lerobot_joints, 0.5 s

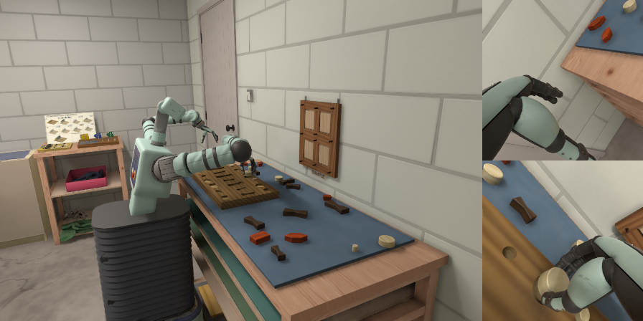R joints 110 58 -78 118 95 -98 117, 536 -80 75, 0 0 -100, 100 0 0, 31, tips 13 17 104, 18 60 105, 3 61 105. L joints 96 116 -74 103 131 -67 13, 498 459 145, -1 -1 -100, -97 25 0, 81, tips 13 10 103, 18 -89 104, 3 -90 105. Torso joints 141. Base. Camera -101 -1505 568, 37 89 -27, 92 -40 -3
{"right_j1.pos": 109.5, "right_j2.pos": 57.9, "right_j3.pos": -78.1, "right_j4.pos": 117.6, "right_j5.pos": 95.0, "right_j6.pos": -98.2, "right_j7.pos": 117.4, "right_grip.pos": 39, "right_thumb_x.pos": 12.6, "right_thumb_y.pos": 16.5, "right_thumb_z.pos": 104.4, "right_index_x.pos": 18.3, "right_index_y.pos": 60.1, "right_index_z.pos": 105.2, "right_middle_x.pos": 3.5, "right_middle_y.pos": 60.7, "right_middle_z.pos": 105.4, "left_j1.pos": 95.8, "left_j2.pos": 116.0, "left_j3.pos": -73.6, "left_j4.pos": 102.7, "left_j5.pos": 131.3, "left_j6.pos": -67.4, "left_j7.pos": 13.3, "left_grip.pos": 100, "left_thumb_x.pos": 12.7, "left_thumb_y.pos": 10.4, "left_thumb_z.pos": 103.3, "left_index_x.pos": 17.8, "left_index_y.pos": -89.1, "left_index_z.pos": 104.3, "left_middle_x.pos": 3.4, "left_middle_y.pos": -89.5, "left_middle_z.pos": 105.2, "t1.pos": 140.7, "forward.pos": 0.0, "left.pos": 0.0, "turn_left.pos": 0.0}

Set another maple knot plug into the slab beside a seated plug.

{"right_j1.pos": 109.7, "right_j2.pos": 57.3, "right_j3.pos": -78.9, "right_j4.pos": 118.4, "right_j5.pos": 94.4, "right_j6.pos": -99.3, "right_j7.pos": 118.8, "right_grip.pos": 20, "right_thumb_x.pos": 13.6, "right_thumb_y.pos": 28.4, "right_thumb_z.pos": 102.4, "right_index_x.pos": 17.3, "right_index_y.pos": 53.1, "right_index_z.pos": 103.2, "right_middle_x.pos": 3.6, "right_middle_y.pos": 55.6, "right_middle_z.pos": 103.5, "left_j1.pos": 95.7, "left_j2.pos": 116.0, "left_j3.pos": -73.7, "left_j4.pos": 102.7, "left_j5.pos": 131.3, "left_j6.pos": -67.3, "left_j7.pos": 13.3, "left_grip.pos": 100, "left_thumb_x.pos": 12.7, "left_thumb_y.pos": 10.4, "left_thumb_z.pos": 103.3, "left_index_x.pos": 17.8, "left_index_y.pos": -89.1, "left_index_z.pos": 104.3, "left_middle_x.pos": 3.4, "left_middle_y.pos": -89.5, "left_middle_z.pos": 105.2, "t1.pos": 140.7, "forward.pos": 0.0, "left.pos": 0.0, "turn_left.pos": 0.0}
